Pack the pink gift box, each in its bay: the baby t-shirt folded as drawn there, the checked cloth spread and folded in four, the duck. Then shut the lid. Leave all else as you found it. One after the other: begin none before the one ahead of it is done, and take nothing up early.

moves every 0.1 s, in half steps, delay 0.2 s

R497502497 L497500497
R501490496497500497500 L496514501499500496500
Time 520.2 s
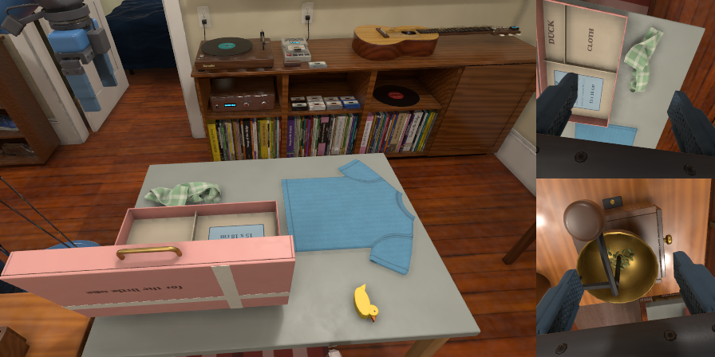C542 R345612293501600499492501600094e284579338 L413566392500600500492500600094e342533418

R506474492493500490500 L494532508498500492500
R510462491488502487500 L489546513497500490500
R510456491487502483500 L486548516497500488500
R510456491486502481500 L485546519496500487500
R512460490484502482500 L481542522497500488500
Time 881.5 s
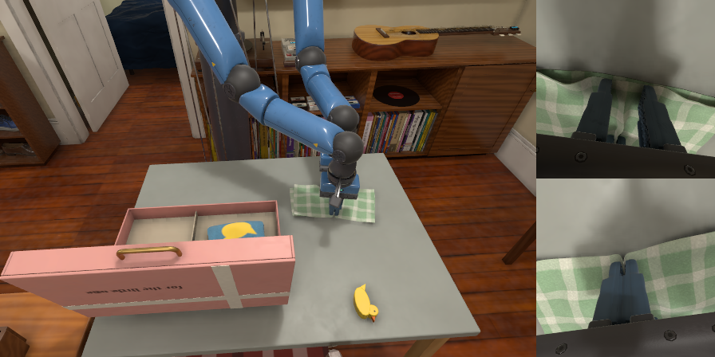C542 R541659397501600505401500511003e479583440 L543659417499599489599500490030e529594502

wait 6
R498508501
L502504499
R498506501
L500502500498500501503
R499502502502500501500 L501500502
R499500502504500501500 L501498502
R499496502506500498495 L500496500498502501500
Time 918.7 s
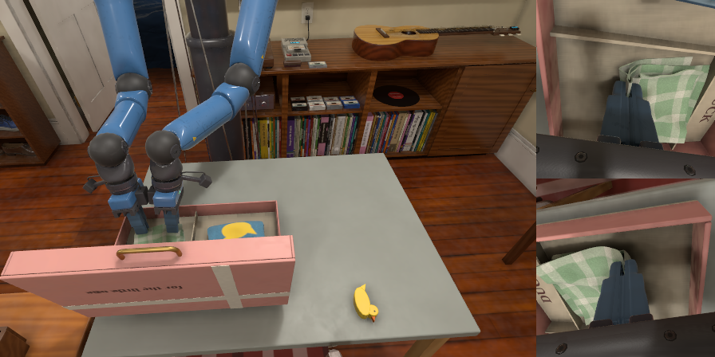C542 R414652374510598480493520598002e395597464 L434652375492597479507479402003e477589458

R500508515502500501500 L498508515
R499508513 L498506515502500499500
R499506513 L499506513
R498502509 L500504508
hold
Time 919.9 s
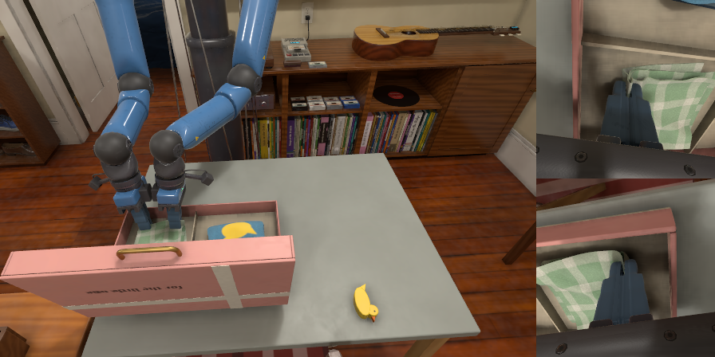C542 R414654379509598481493519598002e395598469 L434655381491598480507481402003e478591461

R501500502499500498506 L501500502501500502508
hold
hold
L498496501
R499496502 L499496502
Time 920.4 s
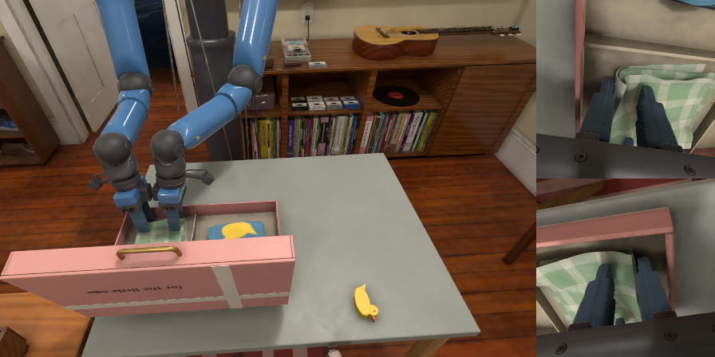C542 R414654380510598482493519598026e395598469 L434654381491598480507481402026e479591462

L501496502
R501494502 L501494502
R501490502 L501490502
R501486502 L501486504
R499484504 L499484504
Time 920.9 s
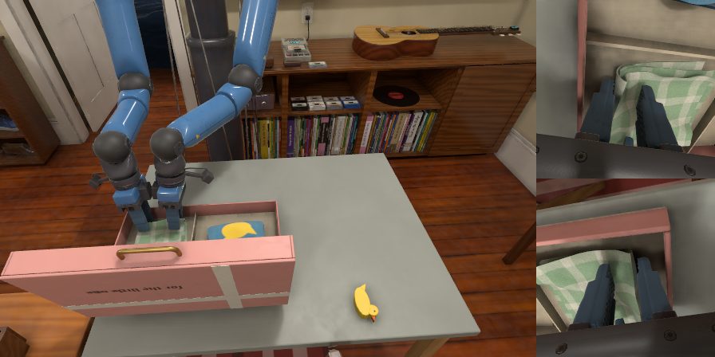C542 R414653380510598482493519598026e394598470 L434653381491598480507481402026e479591462

R499482504 L499482504
R499480504 L501480504
R499480504 L501480504
R501482504 L499484504
R501486502 L499486502
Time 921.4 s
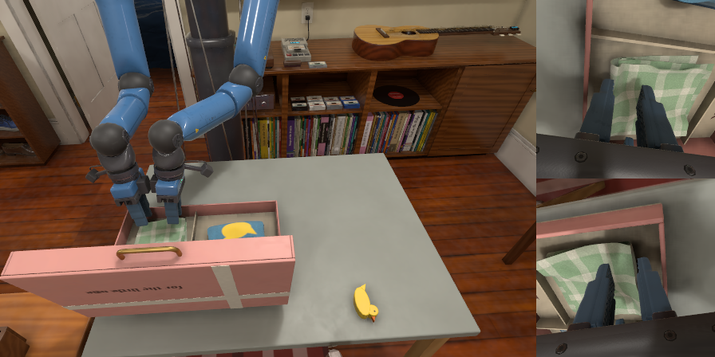C542 R414649381510598482493519598026e394598470 L434648382491598480507481402026e479592463

R501492502 L501490502
hold
hold
hold
R494474502498498501500 L504476505498502499500
R490448503496496501503 L507452510497502497500
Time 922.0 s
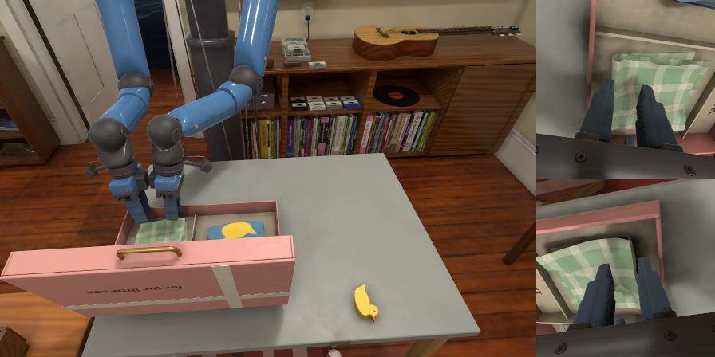C542 R414646381510598482493519598026e394598471 L434646383491598480507481402026e479592464

R488442503496494501500 L513446515497502497500
R487448504497492503506 L516450518495502497500
R485464504497486505500 L521464517495500497500
R483478505498480509508 L527478515497500497500
R479486506499476511500 L534486517497500497500
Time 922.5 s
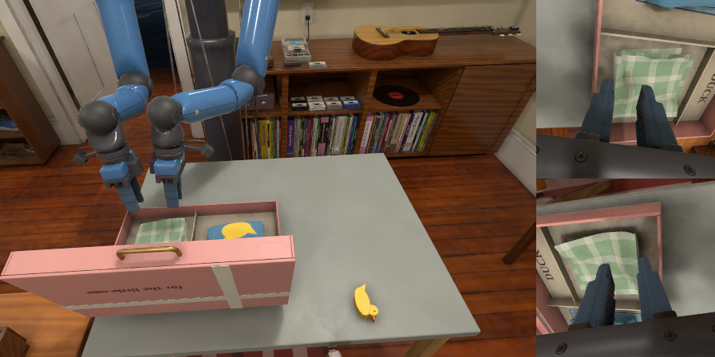C542 R411635382510597479488522597026e394598471 L436635386492597478505478403026e481594467

R478486504499474513500 L539486520497498497500
R476488505499474513500 L548488522495498495500
R474488505499472513505 L556488522
R473490506499472513500 L562490520497498497500
R473490506499472513503 L566490521495498497500
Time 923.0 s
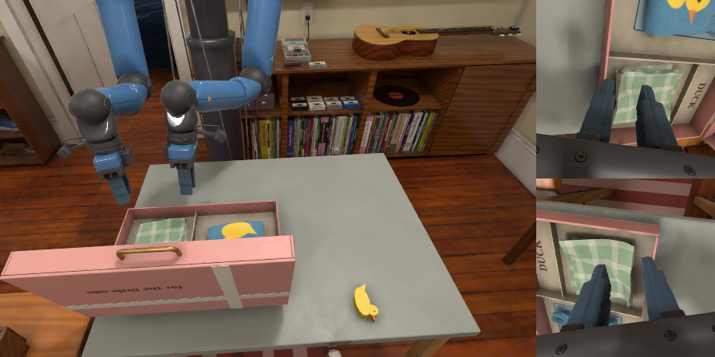C542 R406630383505598480465521591034e393598470 L446630391496596473505474404026e486597474

R474492505499472513500 L571492522495498495500
R472494504499474513500 L576494520
R472496504499476513500 L580496519497498497500
R474496503499476513504 L583496520497498497500
R474496503499476513500 L580496519496498495500
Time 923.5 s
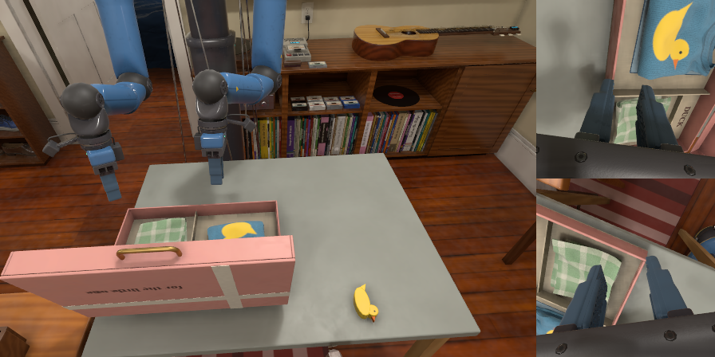C542 R398628385499598479440516578043e393599471 L465628397499595470506470405026e493600484

R474498503499478511500 L580498517
R476498503498480509500 L577500516497500497500
R478498502500482508500 L568498514495500497500
L540498508
R496500499 L513500503
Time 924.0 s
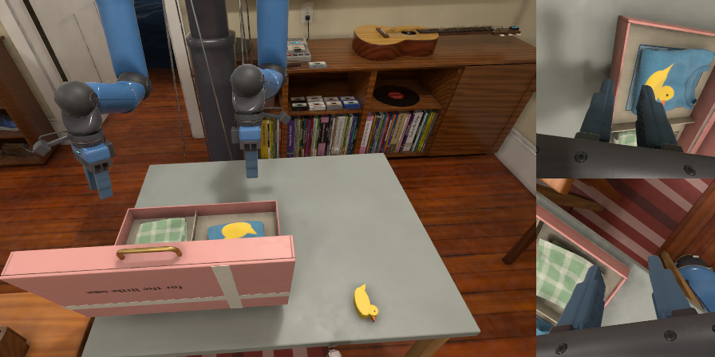C542 R391627385493597478423509563047e392599473 L487627402501594467506467406026e498601495

hold
hold
hold
hold
B499503501
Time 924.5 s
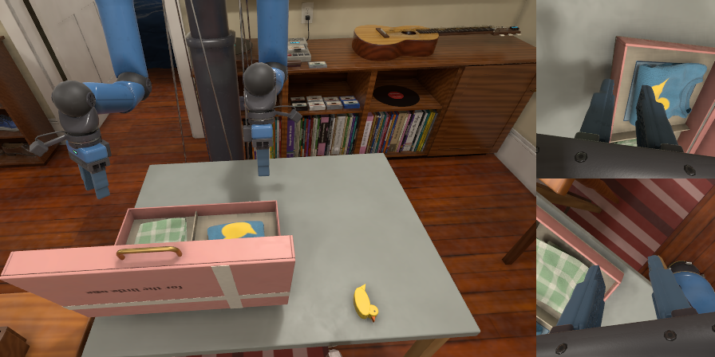C542 R389627385492597478420507560047e391599473 L492627403502594466506466406026e498601497

B497513504
B495526507
B493536509
B492538510
B492534510
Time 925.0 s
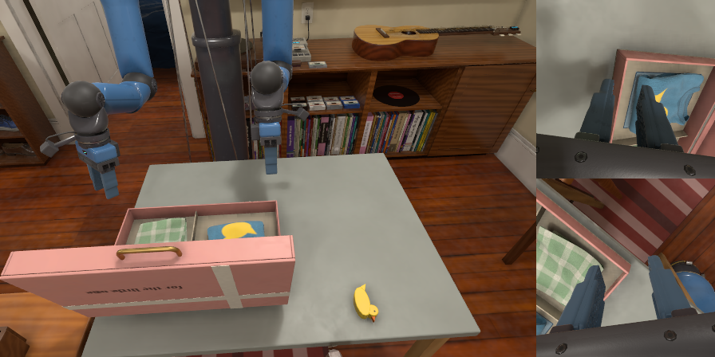C542 R397628386493597478420508559047e397599474 L500627405504594466507466406026e504601499

B495523507
B498509503
B501505504
B504513512
B507528522
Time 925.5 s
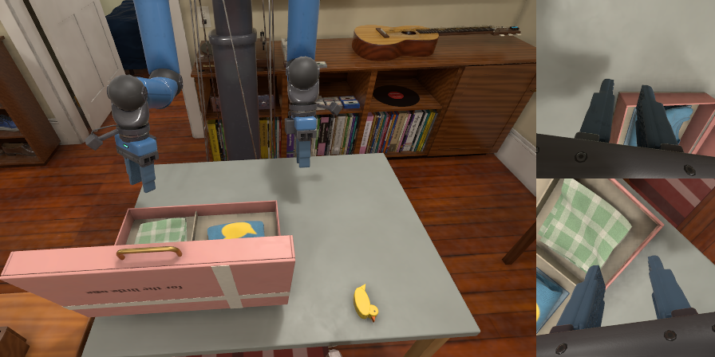C542 R416627389492597477418507557047e414599477 L518627411503594466510465407026e520601505

B508541530
B509551537
B510558543
B511562546
R494500502 B511563547
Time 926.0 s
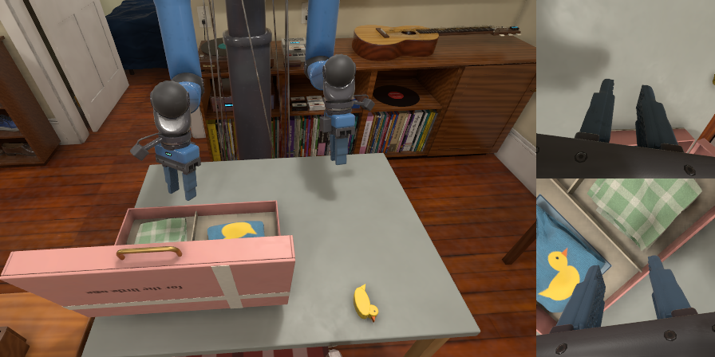C542 R449627383495597477412507548047e434599471 L549627415507594466520466408026e537601508

B510562547
B510559545
B509554541
B508547536
B507538529
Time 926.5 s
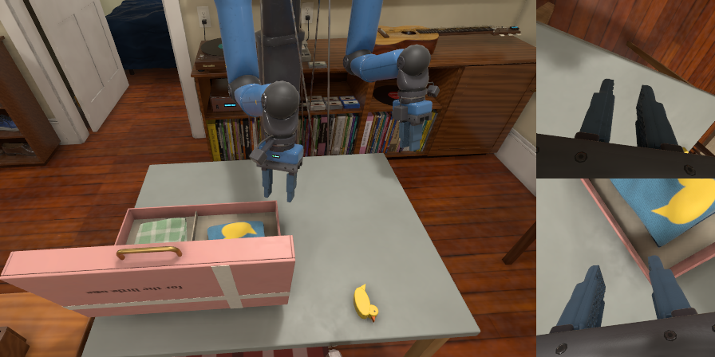C542 R508627381499597476405507532047e478599465 L600627430513594468535466413026e573601521

B506527521
B504515512
hold
hold
hold
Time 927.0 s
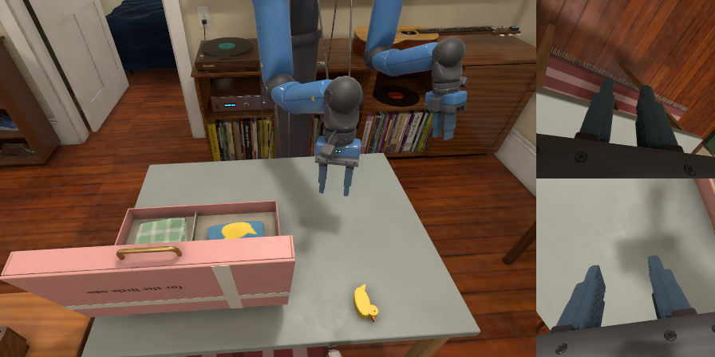C542 R536627385501597476403507524047e502599466 L624627441515594469543466416026e591601530

hold
L502500501
hold
hold
hold
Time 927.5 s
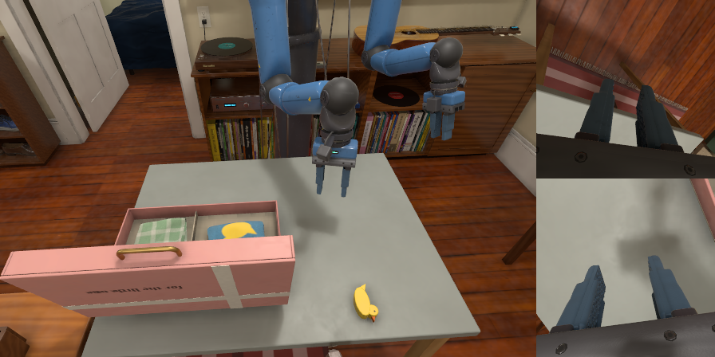C542 R534627384501597476403507524047e502599466 L622627441516594469542466416026e591601530

hold
hold
R500502500 L500502500
R502514501e500514500 L501514502e500514500
R501528502e500530500 L501530502e500530500
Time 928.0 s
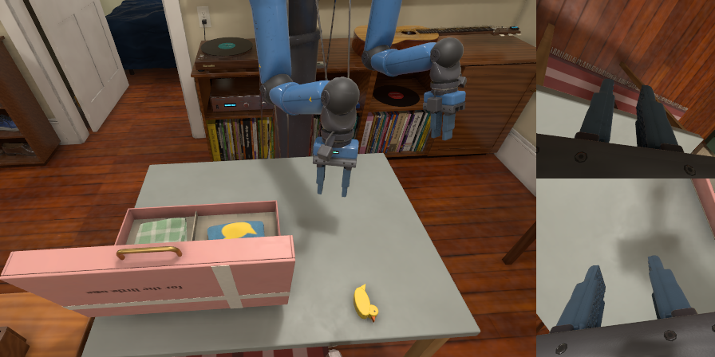C542 R535627384501597476403507524047e502599466 L622627441516594469542466416026e591601530

R500534500e500538500 L500536500e499538498
R499528498e499532498 L499528498e501532498
R499516498e500518500 L499514498e499518498
hold
hold
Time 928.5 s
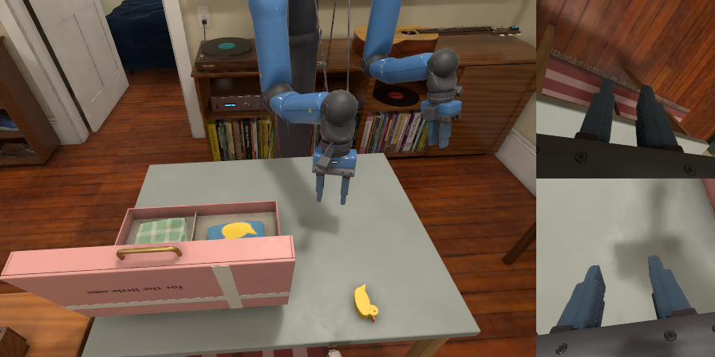C542 R535635384501597476403507524047e502606466 L622635441516594469542466416026e591608530

L501500502
hold
hold
R506500484500498500500
R513500465499494502500
R519500451499490502500
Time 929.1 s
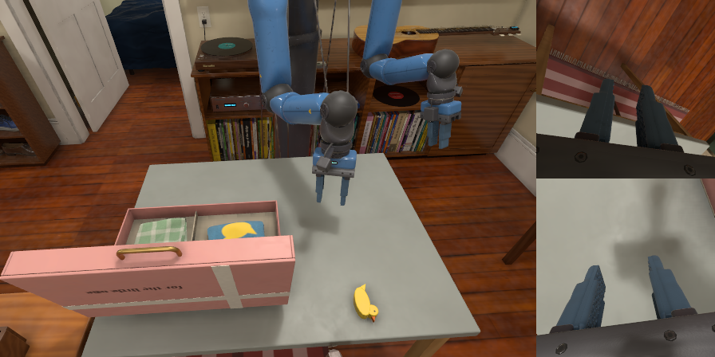C542 R535635384501597476403507524047e502606466 L623635441516594469542466416026e591608530

R522502446499488502503
R521504442497488503500
R520504438496488501500
R521506436496488501500
R521506436497488503500
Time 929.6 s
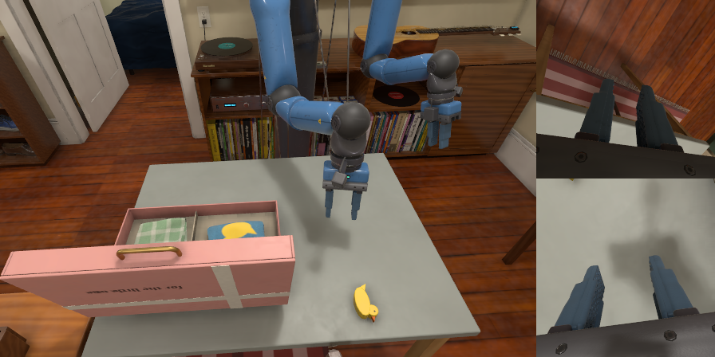C542 R540635371501597475401505515049e507603455 L623635441516594469542466416026e591608530

R520508436497488503500
R520510436497488503500
R518514439499488502500
R515518442499488502500
R513524444499490502500
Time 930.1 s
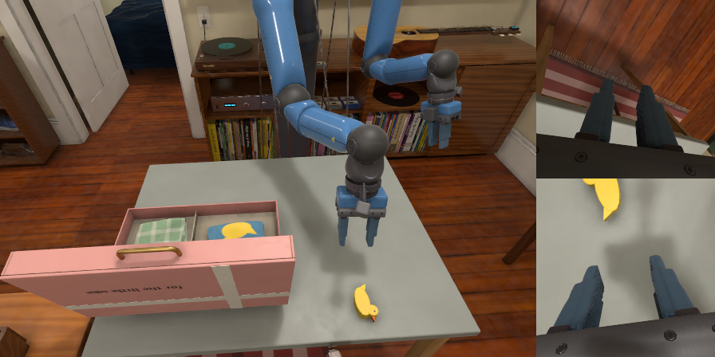C542 R545638353502596473400503503050e512596441 L623635441516594469542466416026e591608530

R513528449499492502500
R510528456498492501500
R508526460498492501500
R506516476
R502504491
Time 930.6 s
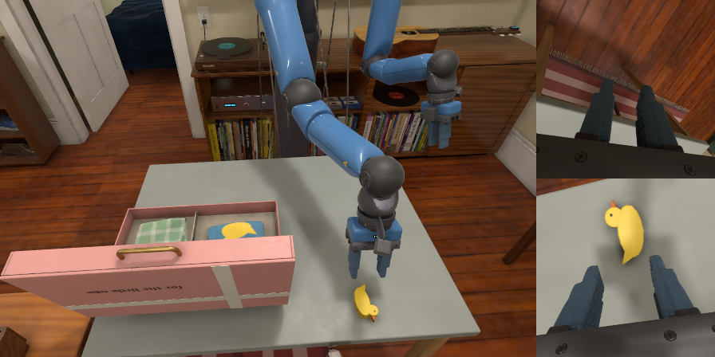C542 R549645339502596473400500494050e517587428 L623635441516594469542466416026e591608530

R500500500500500500500
hold
hold
R495506497
R490512494
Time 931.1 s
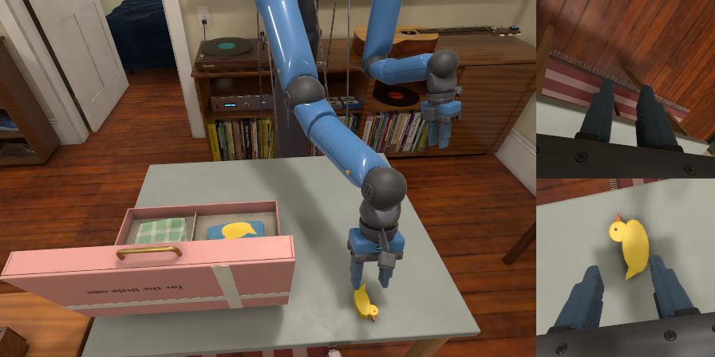C542 R550647335502596473400500492050e518584425 L623635441516594469542466416026e591608530

R488516493
R488516493
R490520494
R494522493
R496522493
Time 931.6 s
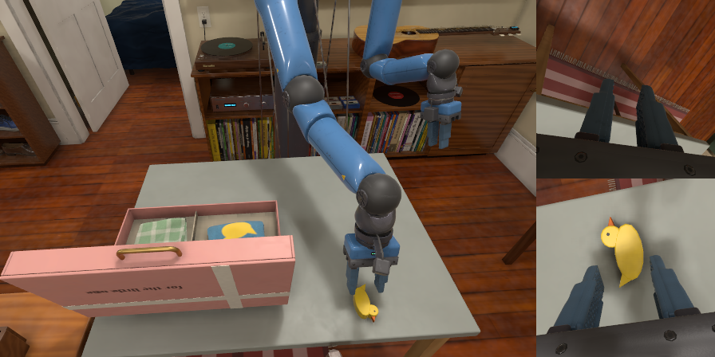C542 R547650334502596473400500492050e517583424 L623635441516594469542466416026e591608530

R498520492
R500518494
R501516498
R500510500
R500502500
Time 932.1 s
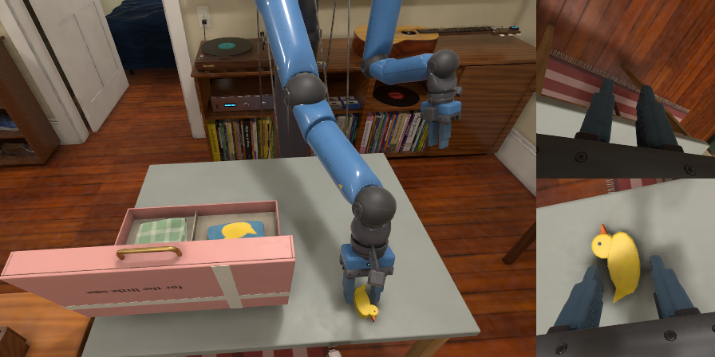C542 R546656332502596473400500492050e518580420 L623635441516594469542466416026e591608530

hold
hold
R500500500500500500497
hold
hold
hold
